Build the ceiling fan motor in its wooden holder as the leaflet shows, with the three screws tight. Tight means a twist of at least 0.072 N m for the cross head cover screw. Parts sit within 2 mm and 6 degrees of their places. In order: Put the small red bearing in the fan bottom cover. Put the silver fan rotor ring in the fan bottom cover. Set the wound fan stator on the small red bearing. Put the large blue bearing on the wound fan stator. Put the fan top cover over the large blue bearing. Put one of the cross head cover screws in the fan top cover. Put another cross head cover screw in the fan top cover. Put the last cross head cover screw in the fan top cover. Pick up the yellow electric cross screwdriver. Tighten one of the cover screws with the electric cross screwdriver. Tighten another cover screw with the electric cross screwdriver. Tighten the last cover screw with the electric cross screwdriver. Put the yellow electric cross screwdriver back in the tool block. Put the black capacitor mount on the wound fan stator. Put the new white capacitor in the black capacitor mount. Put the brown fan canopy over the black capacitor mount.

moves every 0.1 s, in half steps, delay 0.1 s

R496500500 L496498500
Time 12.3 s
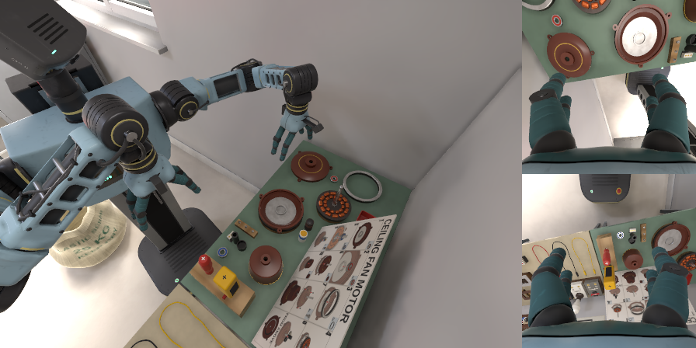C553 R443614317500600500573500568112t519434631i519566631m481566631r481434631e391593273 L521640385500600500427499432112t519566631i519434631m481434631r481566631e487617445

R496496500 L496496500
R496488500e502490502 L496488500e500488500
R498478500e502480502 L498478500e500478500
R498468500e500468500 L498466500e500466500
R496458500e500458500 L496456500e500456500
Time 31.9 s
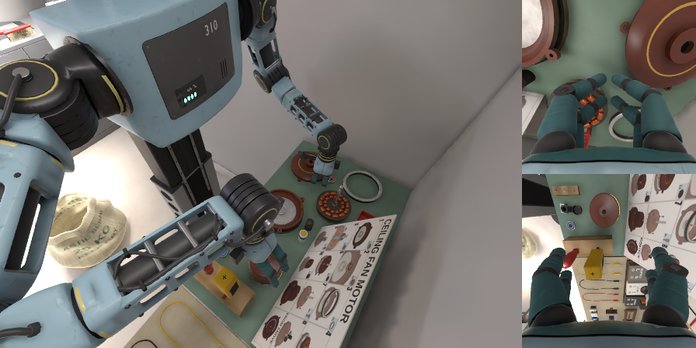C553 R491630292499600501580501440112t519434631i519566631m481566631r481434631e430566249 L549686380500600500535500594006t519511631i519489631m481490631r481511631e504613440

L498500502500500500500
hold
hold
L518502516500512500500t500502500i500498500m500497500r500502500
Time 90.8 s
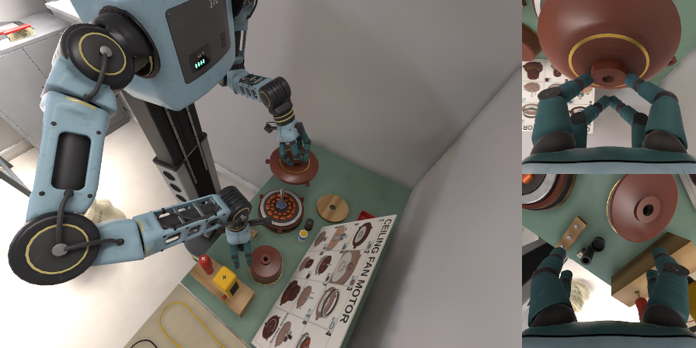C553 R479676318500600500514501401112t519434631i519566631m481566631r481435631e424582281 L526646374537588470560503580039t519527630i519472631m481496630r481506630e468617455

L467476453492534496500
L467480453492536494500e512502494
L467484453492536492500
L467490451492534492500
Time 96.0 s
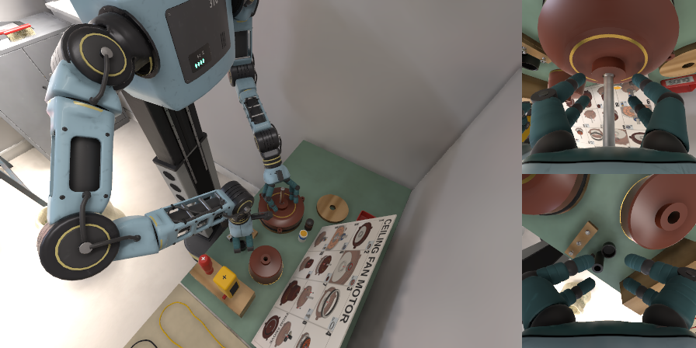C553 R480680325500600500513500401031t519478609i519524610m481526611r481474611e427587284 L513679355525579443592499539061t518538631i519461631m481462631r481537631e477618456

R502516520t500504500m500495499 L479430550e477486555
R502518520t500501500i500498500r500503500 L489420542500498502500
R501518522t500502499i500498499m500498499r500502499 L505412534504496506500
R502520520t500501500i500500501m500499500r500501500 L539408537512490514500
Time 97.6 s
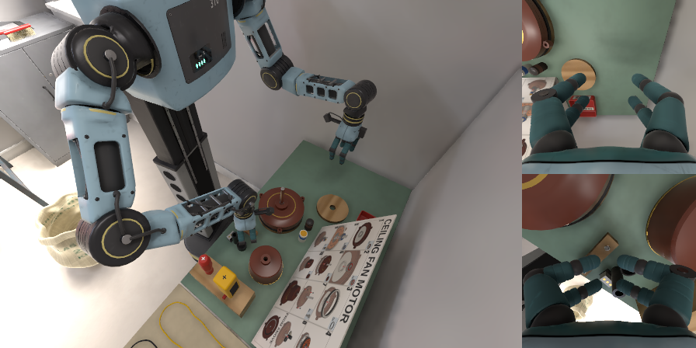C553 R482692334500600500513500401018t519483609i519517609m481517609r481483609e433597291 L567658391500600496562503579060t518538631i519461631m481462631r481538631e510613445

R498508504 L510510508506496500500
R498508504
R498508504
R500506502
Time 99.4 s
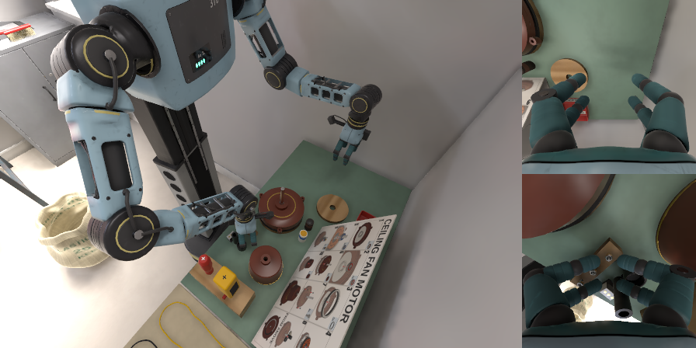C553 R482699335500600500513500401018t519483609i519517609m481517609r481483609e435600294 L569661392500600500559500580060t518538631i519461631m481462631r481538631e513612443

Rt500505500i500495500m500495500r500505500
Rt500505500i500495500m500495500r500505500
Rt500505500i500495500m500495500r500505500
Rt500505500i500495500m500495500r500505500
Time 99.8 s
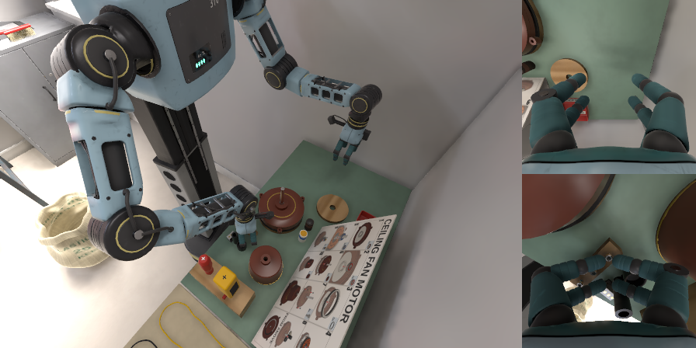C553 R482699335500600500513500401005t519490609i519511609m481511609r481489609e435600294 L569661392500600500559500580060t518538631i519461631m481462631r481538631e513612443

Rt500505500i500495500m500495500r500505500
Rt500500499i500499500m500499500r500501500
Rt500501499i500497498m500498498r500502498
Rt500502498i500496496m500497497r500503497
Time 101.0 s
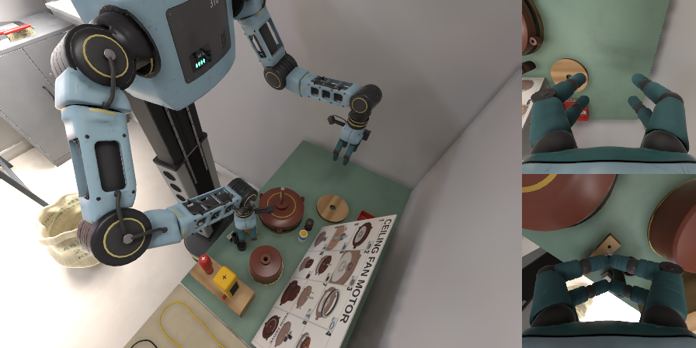C553 R483690335501600500515500401000t519492609i519508609m481506608r481494608e433597292 L569660392500600500559500580060t518538631i519461631m481462631r481538631e513612443

R553394529500456502500e548474485
R567392534500436502500
R575398540498424502500
R579408542498420502500
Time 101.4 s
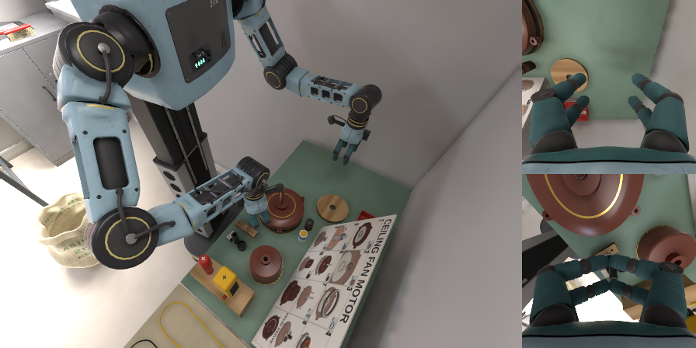C553 R492672340500600500542500409000t519492609i519508609m481506608r481494608e439592289 L569660392500600500559500580060t518538631i519461631m481462631r481538631e513611443

R585416546500418500500
R589428548500418500500
R595438550500420500500
R601458552500420500500e603476548
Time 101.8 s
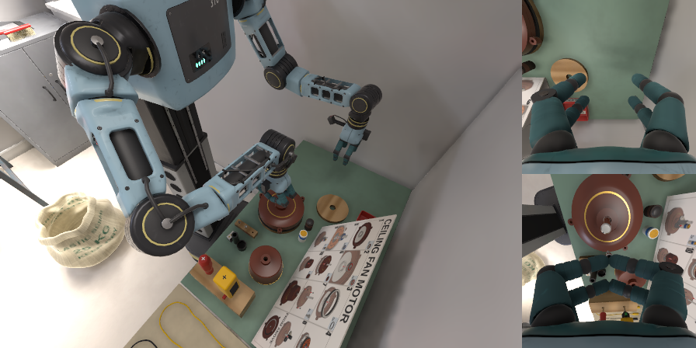C553 R507658348500600499581499441000t519492609i519508609m481506608r481494608e454589291 L569660392500600500559500580060t518538631i519461631m481462631r481538631e513611443

R605482554500420500500
R599518552500420500500
R587552546500420500500
R567584534502420498500
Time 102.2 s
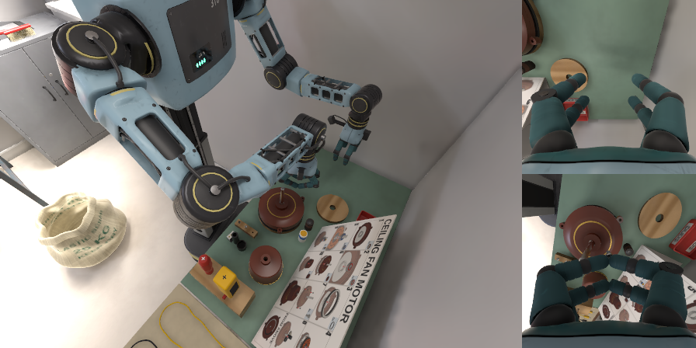C553 R526657357499600499599501486000t519493609i519508609m481506608r481494608e472586302 L569661392500600500559500580060t518538631i519461631m481462631r481538631e513611443

R549604525502418498500
R530614515502420496500
R518612508500426496500
R506592504500440496500
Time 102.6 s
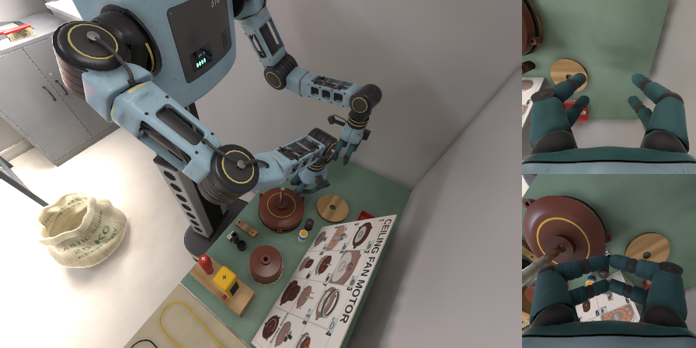C553 R535675361499600500594501535000t519493609i519508609m481506608r481494608e480590316 L569661392500600500559500580060t518538631i519461631m481462631r481538631e513612443

R500568500500456498500
R498542500500472498500
R496528498500482498500
R498520498500488498500
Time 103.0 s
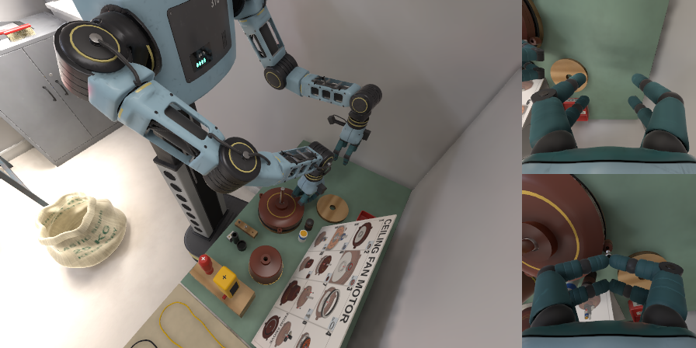C553 R536686362499600499581501558000t519493609i519508609m481506608r481494608e480594324 L569661392500600500559500580060t518538631i519461631m481462631r481538631e513612443

R498516500500490498500
hold
R496504500
hold
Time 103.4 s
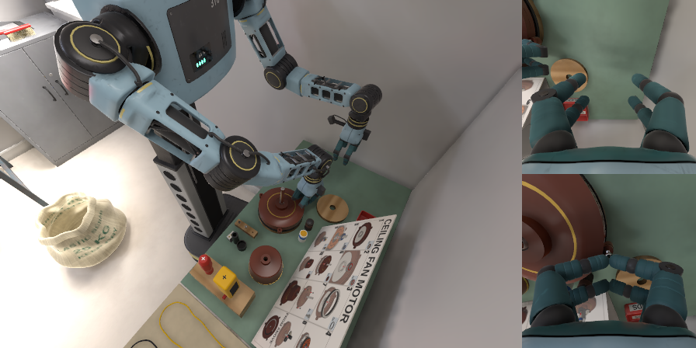C553 R536689362500600499578500563000t519493609i519508609m481506608r481494608e480594327 L569661392500600500559500580060t518538631i519461631m481462631r481538631e513611443

hold
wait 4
R496498498
hold
hold
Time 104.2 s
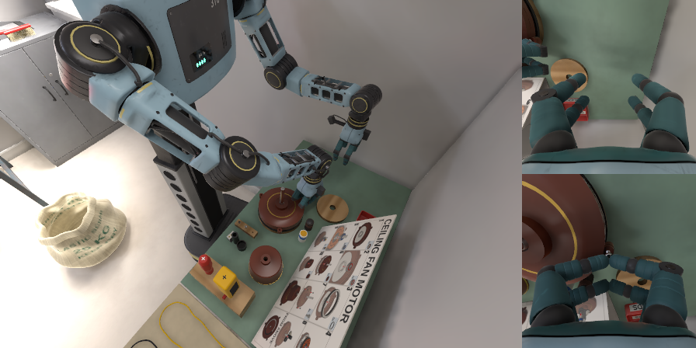C553 R536689362500600499578500562000t519493609i519508609m481506608r481494608e480595326 L569661392500600500559500580060t518538631i519461631m481462631r481538631e513611443

hold
R500502500
R502504500
R500506500
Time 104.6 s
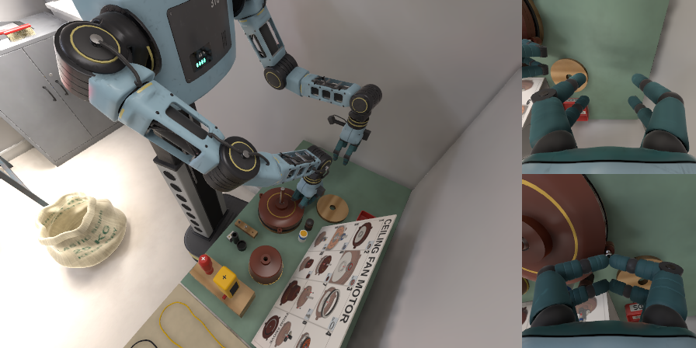C553 R536689361500600499578500562000t519493609i519508609m481506608r481494608e480595326 L569661392500600500559500580060t518538631i519461631m481462631r481538631e513611443

R500508500
hold
R498502500
hold
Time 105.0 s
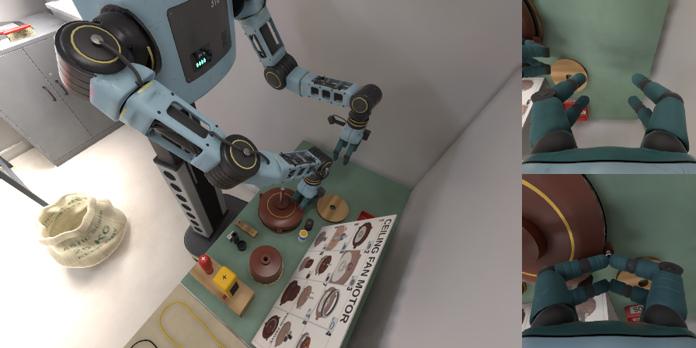C553 R536690361500600499578500562000t519493609i519508609m481506608r481494608e480595328 L569661392500600500559500580060t518538631i519461631m481462631r481538631e513612443

hold
R496500500
R494500500
R492504500
R494504498
hold
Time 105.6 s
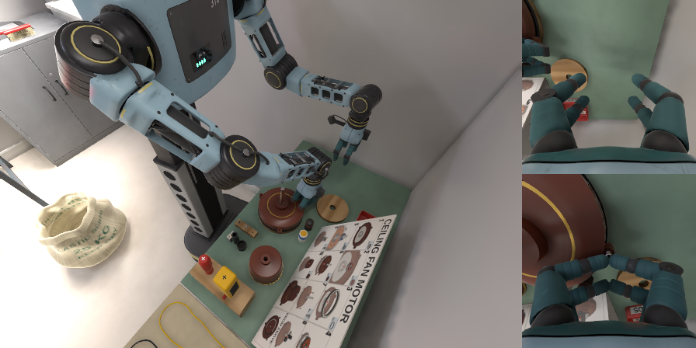C553 R536691361500600499578500562000t519492609i519508609m481506608r481494608e480595328 L569661392500600500559500580060t518538631i519461631m481462631r481538631e513611443

hold
R496500500
hold
hold
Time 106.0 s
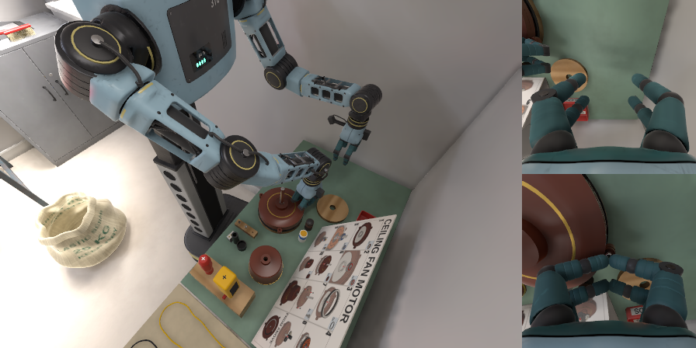C553 R535691361500600499578500562000t519493609i519508609m481506608r481494608e480596328 L569661392500600500559500580060t518538631i519461631m481462631r481538631e513611443

Ri500497498m500498499r500502499
Rt500501500i500499500m500499500r500501500
Rt500499500i500501500m500501500r500499500
Rt500496500i500503500m500503500r500497500
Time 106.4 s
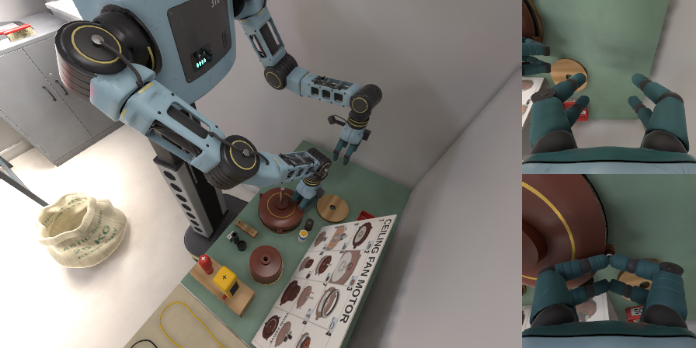C553 R535692361500600499578500562000t519493609i519508610m481507608r481493608e480596328 L569661392500600500559500580060t518538631i519461631m481462631r481538631e513612443

Rt500494500i500505500m500505500r500495500
Rt500492500i500509499m500509500r500491500
Rt500493500i500507499
Rt500494501
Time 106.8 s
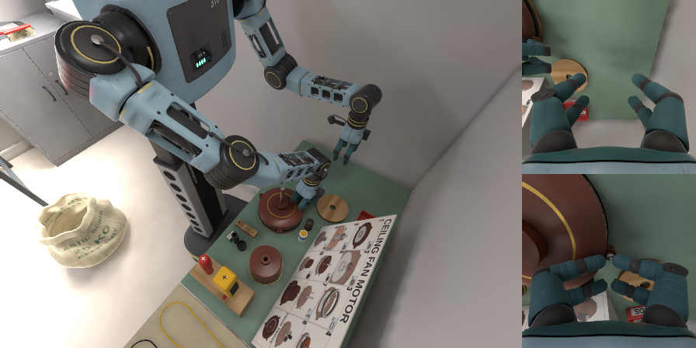C553 R535691361500600499578500562009t519488608i519513610m481511608r481489608e480596328 L569661392500600500559500580060t518538631i519461631m481462631r481538631e513611443

Rt500495502
Rt500495502m500501501r500499501
hold
R496500498
R496496498t500496502
R496474498t500496503e505486478
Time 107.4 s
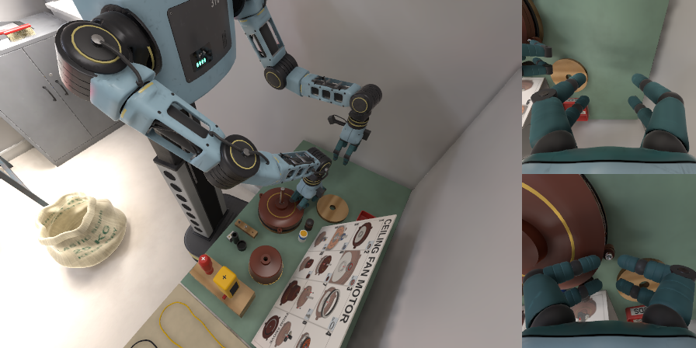C553 R535691362500600499578501562018t519483608i519517609m481517609r481483609e480595328 L569661392500600500559500580060t518538631i519461631m481462631r481538631e513611443

R496444498500496500500
R492404496502488500500t500501501
R482376492502478500500t500503499
R466360485500462500500e496438404
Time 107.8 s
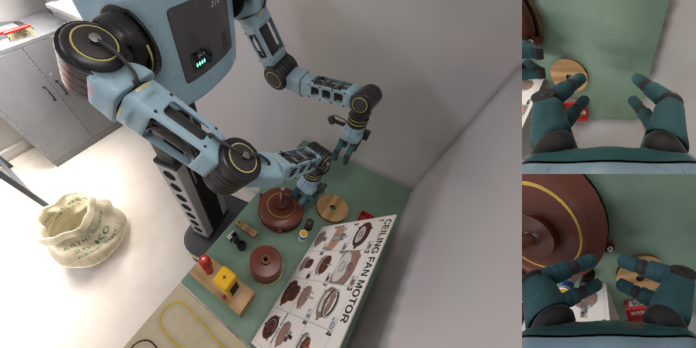C553 R535683361500600499577500564022t519480611i519517609m481517609r481483609e480592321 L569661392500600500559500580060t518538631i519461631m481462631r481538631e513612443

R446360479500450500500t500502499e488432404
R417380468500440502500
R393408458500436504500
R373454451500436504500
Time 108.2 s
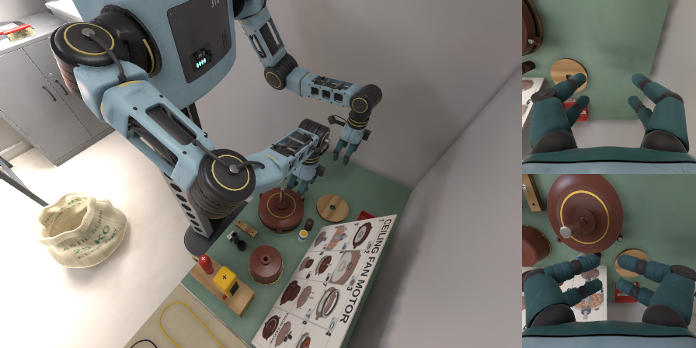C553 R527659358502600500556499583019t519483609i519517609m481517609r481483609e477581303 L569661392499600500559500580060t518538631i519461631m481462631r481538631e513611443

R365496449498436504500
R367540451500436504500
R377574455500436504500
R395602462500436502500e447516477
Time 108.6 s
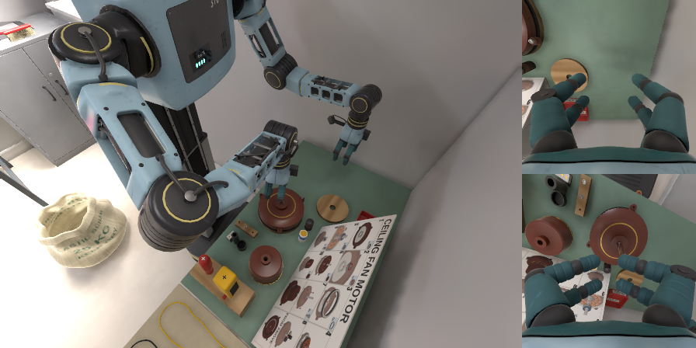C553 R505656349501600500520500598018t519483609i519517609m481517609r481483609e464576289 L569660392500600500559500580060t518538631i519461631m481462631r481538631e513611443

R413618470500436502500e468524495
R433628478500438502500e486534510
R452628485500442500500e501540524
R470606491500452500500
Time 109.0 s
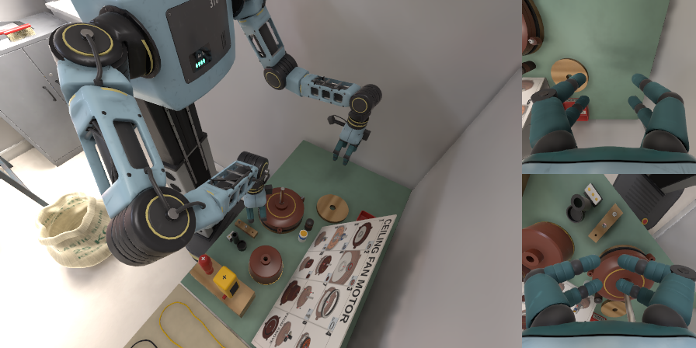C553 R489676343500600501481499598018t519483609i519517609m481517609r481483609e457580287 L569660392500600500559500580060t518538631i519461631m481462631r481538631e513612443

R482578496500464498500
R492550498500478498500
R496530500500488498500
R498514500500494500500
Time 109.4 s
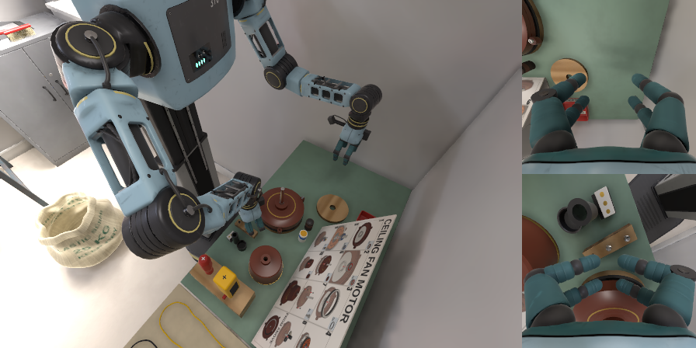C553 R485692342500600501458499591018t519483609i519517609m481517609r481483609e458586291 L569660392500600500559500580060t518538631i519461631m481462631r481538631e513611443

hold
hold
hold
R500512502498500498500
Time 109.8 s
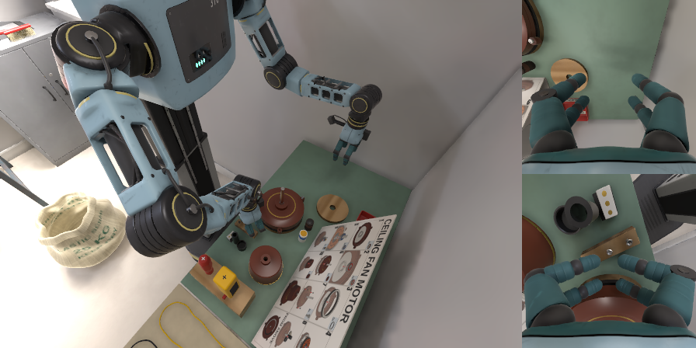C553 R484694342500600501455499589018t519483609i519517609m481517609r481483609e459587292 L569660392500600500559500580060t518538631i519461631m481462631r481538631e513611443

R500524504
R500528504
R500522504
R498514502
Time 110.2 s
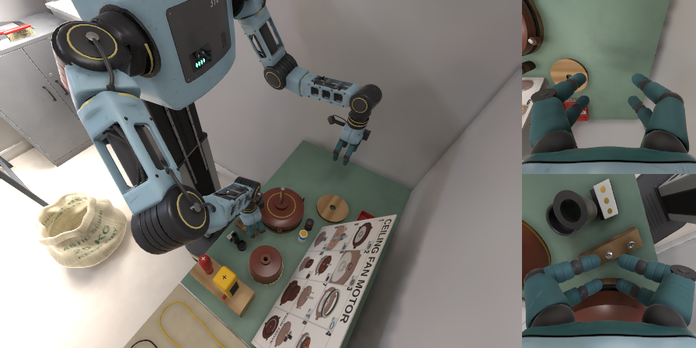C553 R485698342500600500455500589018t519483609i519517609m481517609r481483609e459589294 L569660392500600500559500580060t518538631i519461631m481462631r481538631e513611443

R498506502
hold
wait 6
Rt500505500i500495501m500495500r500505500
Ri500495501
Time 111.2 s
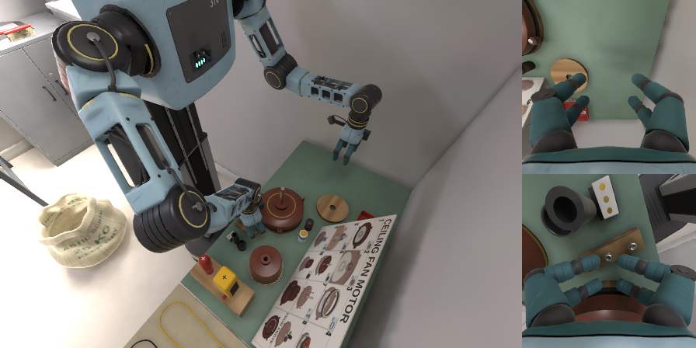C553 R485699342500600500455500589018t519483609i519517609m481517609r481483609e459590295 L569660392500600500559500580060t518538631i519461631m481462631r481538631e513611443

Rt500505500i500495500m500495500r500505500
Rt500505500i500494500m500495500r500505500
Rt500505500i500494500m500495500r500505500
Rt500505500i500495500m500495500r500505500
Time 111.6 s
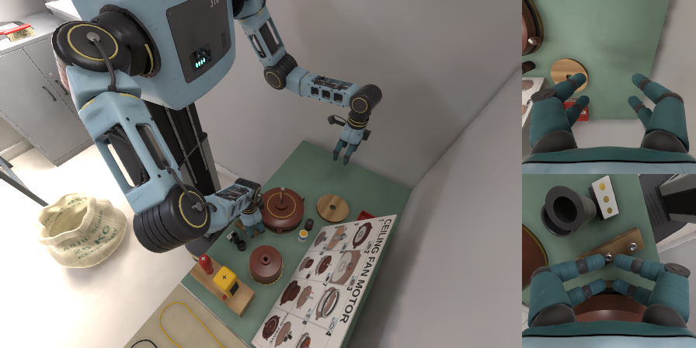C553 R485699342500600500455500589007t519489609i519512609m481511609r481489609e459590295 L569660392500600500559500580060t518538631i519461631m481462631r481538631e513611443

Rt500505500i500495500m500495500r500505500
Rt500501499i500498499m500499499r500501499
Rt500501498i500496497m500497497r500503497
Ri500496496
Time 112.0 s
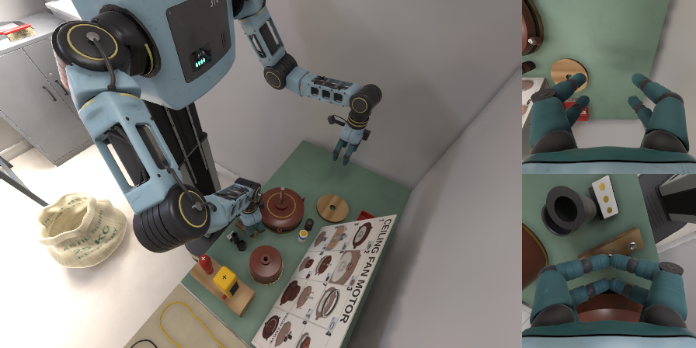C553 R485699342500600500455500589000t519493610i519508610m481507610r481493610e459590295 L569660392500600500559500580060t518538631i519461631m481462631r481538631e513611443

R500494502t500503498i500495497m500496497r500504497
R500482502t500504498
R504466500500502500500
R514456496500508500500
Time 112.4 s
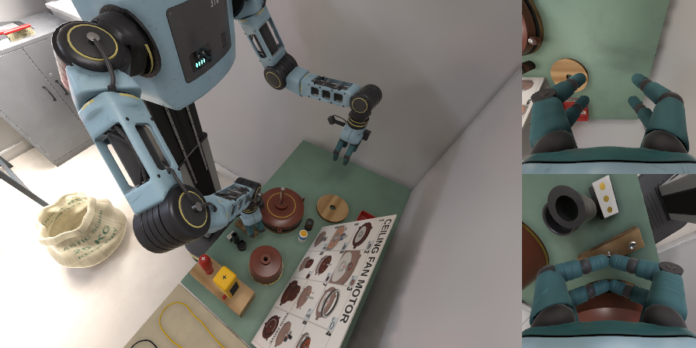C553 R485698342500600500455500589000t519493609i519508609m481506608r481494608e459589294 L569660392500600500559500580060t518538631i519461631m481462631r481538631e513611443

R534452489500524500500
R560452481500546500500
R579460474500564500500
R591468470500574500500
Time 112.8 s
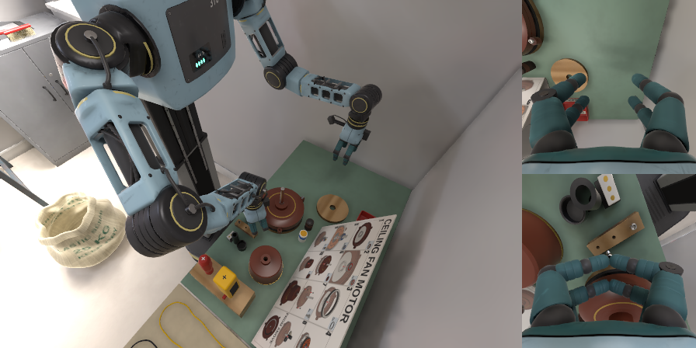C553 R490690341501600500467500595000t519493609i519508610m481506608r481494608e459586291 L569660392500600500559500580060t518538631i519461631m481462631r481538631e513611443

R595480470500576500500
R593492470500576500500e530504521
R577504476500566500500
R554514485500550500500
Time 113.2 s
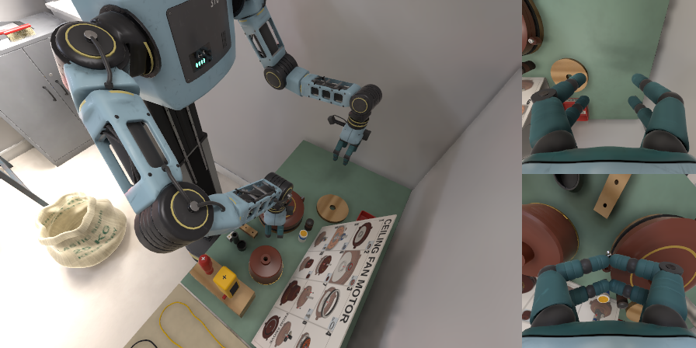C553 R507686335500600500513500599000t519493609i519508610m481506608r481494608e463585293 L569660392500600500559500580060t518538631i519461631m481462631r481538631e513611443

R528516491500530498500
R510510498500514498500
hold
R498500500
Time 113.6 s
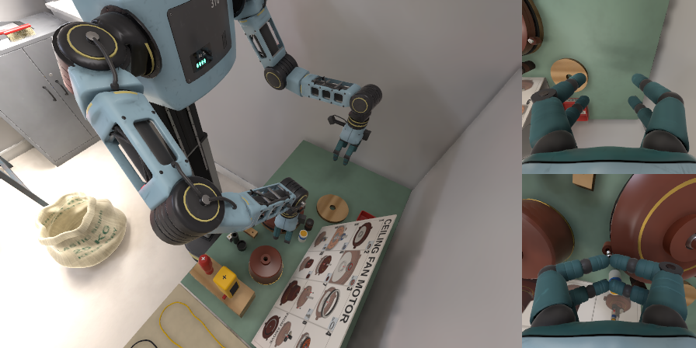C553 R515689333500600500536500593000t519493609i519508610m481506608r481494608e465587296 L569661392500600500559500580060t518538631i519461631m481462631r481538631e513612443

hold
R498500500t500502499i500494495
R498502500
R498506500
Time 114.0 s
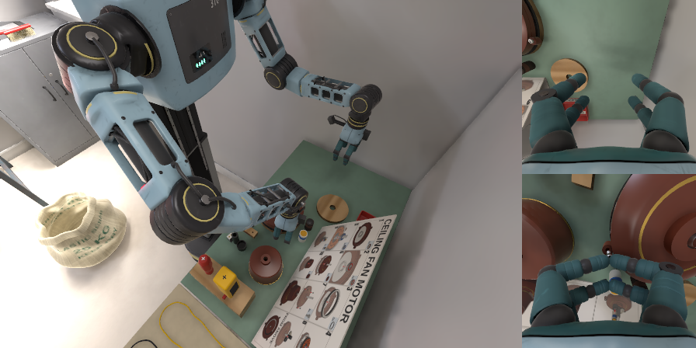C553 R515689333500600500536500593000t519493609i519508610m481506608r481494608e465587296 L569661392500600500559500580060t518538631i519461631m481462631r481538631e513612443

R498508502
R498508502
R498506502
hold
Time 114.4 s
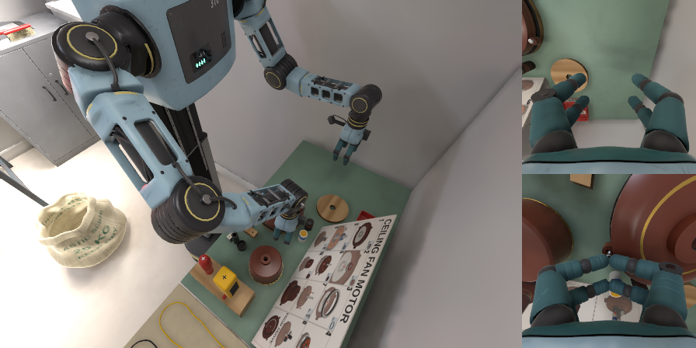C553 R515690333500600500536500593000t519492610i519508609m481506608r481494608e465588297 L569660392500600500559500580060t518538631i519461631m481462631r481538631e513612443

hold
R498496502
R498490502
Rt500504498i500496498
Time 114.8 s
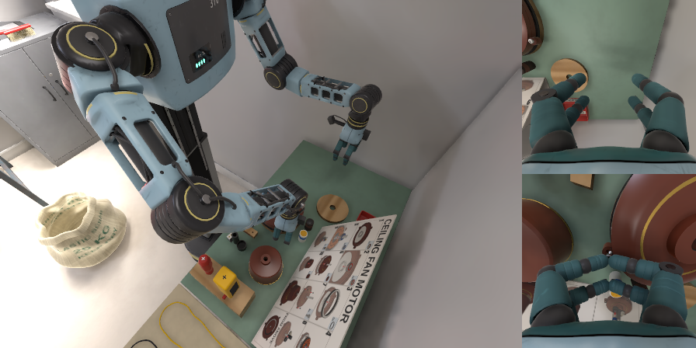C553 R514690333500600500536500593000t519492610i519507608m481506608r481494608e465588297 L569661392500600500559500580060t518538631i519461631m481462631r481538631e513612443

hold
hold
hold
hold
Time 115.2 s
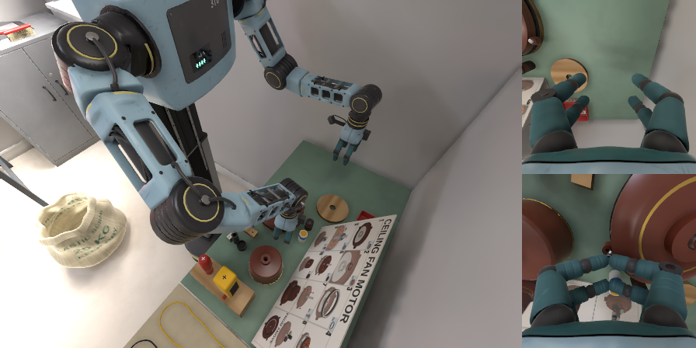C553 R514689333500600500536500593000t519492610i519507609m481506608r481494608e465588297 L569660392500600500559500580060t518538631i519461631m481462631r481538631e513612443

R498500498
R498504496
R498506496
R498508498
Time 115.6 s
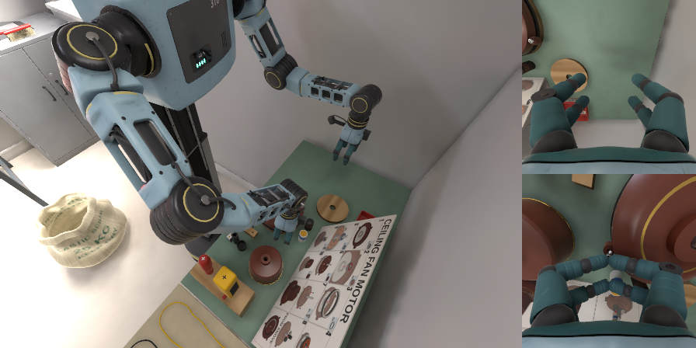C553 R514689332500600500536500593000t519492610i519507609m481506608r481494608e465588297 L569660392500600500559500580060t518538631i519461631m481462631r481538631e513612443

hold
hold
hold
R496502502
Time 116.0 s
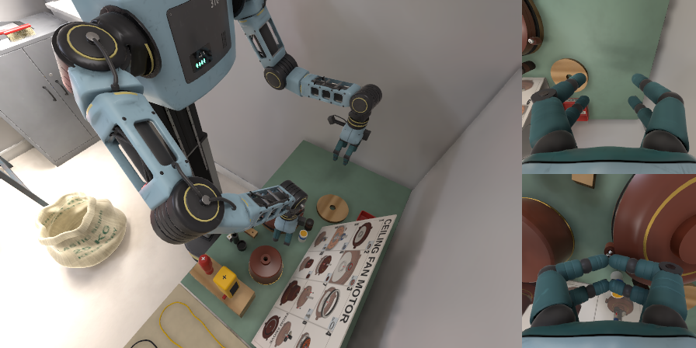C553 R514690332500600500536500593000t519492610i519507609m481506608r481494608e465588297 L569660392500600500559500580060t518538631i519461631m481462631r481538631e513612443

R496502504
R496504504
R496506504
R498504502
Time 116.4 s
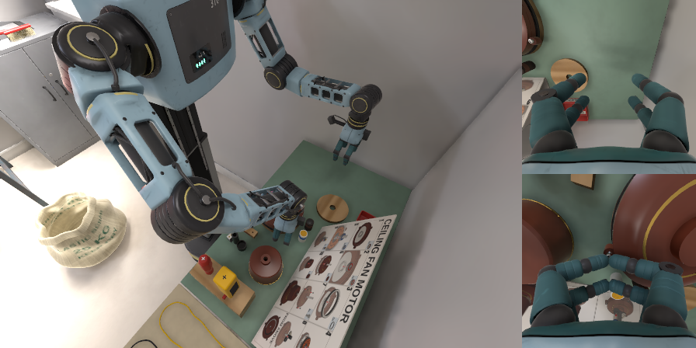C553 R514691332500600500536500593000t519493610i519508609m481506608r481494608e465589297 L569660392500600500559500580060t518538631i519461631m481462631r481538631e513612443

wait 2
Rt500502498i500496497m500497499r500502499
Rt500501499i500499499m500499499r500501499
Rt500499500i500501500m500501500r500499500
Rt500496500i500504500m500503500r500497500
Rt500494500i500506500m500505500r500495500
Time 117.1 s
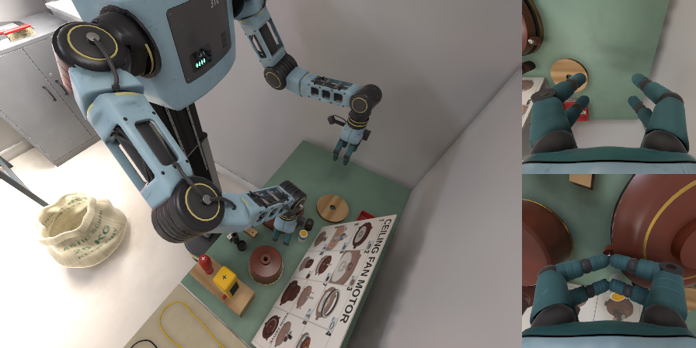C553 R514692332500600500536500593000t519493610i519509610m481507609r481493609e465589298 L569660392500600500559500580060t518538631i519461631m481462631r481538631e513612443

Rt500491500i500508500m500509500r500491500
Ri500508499
Ri500507500
hold
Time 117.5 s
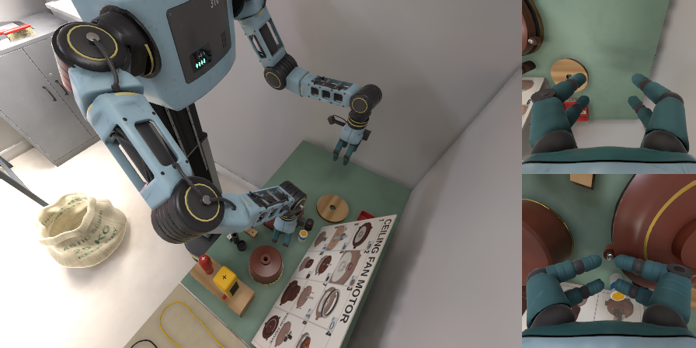C553 R514691332500600500536500593015t519484610i519515608m481515609r481485609e465589297 L569660392500600500559500580060t518538631i519461631m481462631r481538631e513612443

Rt500500499i500505501
Ri500504502
Ri500504502
R498494502i500504503
R498472502
R498442502498498500500i500503503
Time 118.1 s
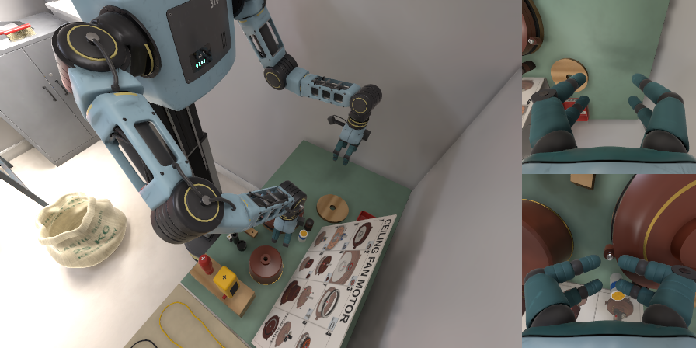C553 R514691332500600500536500593019t519483609i519518608m481516609r481484609e465589297 L569660392500600500559500580060t518538631i519461631m481462631r481538631e513612443

R492402502498492500500i500499500
R486372506500484500500i500497499e487434448
R472356511500472500500i500497499
R454356517500462502500
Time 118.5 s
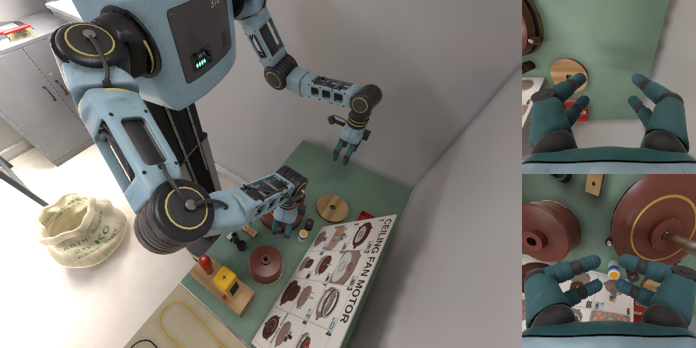C553 R513673333501600500530500595019t519483609i519519609m481516609r481484609e463582291 L569661392500600500559500580060t518538631i519461631m481462631r481538631e513612443

R429382528500458502500
R405418538500458502500
R389482545500458504500
R387538545498456504500
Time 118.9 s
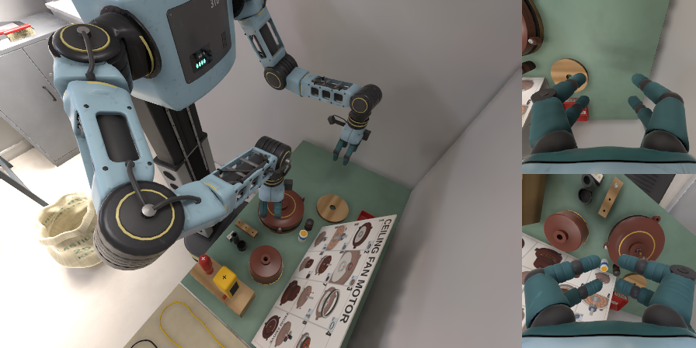C553 R500654338502600500506500600018t519483609i519517609m481516609r481484609e457571282 L569660392499600500559500580060t518538631i519461631m481462631r481538631e513612443

R399590540498456502500e496540514
R417618534500456502500
R437636525500456502500
R454638519502456500500
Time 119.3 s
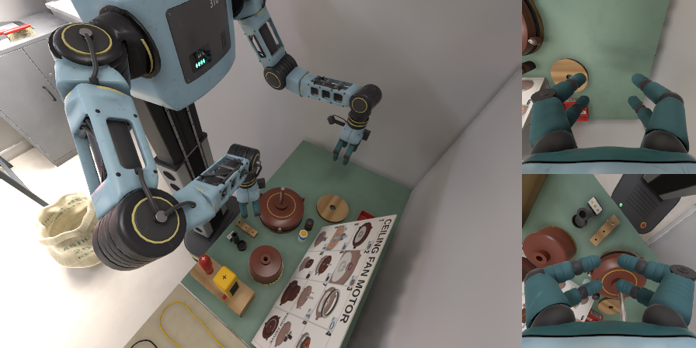C553 R483670345500600499479501598018t519483609i519517609m481516609r481484609e455577284 L569660392500600500559500580060t518538631i519461631m481462631r481538631e513612443

R470620511502462500500
R484594506500472498500
R492562502500482498500
R496536502500490500500
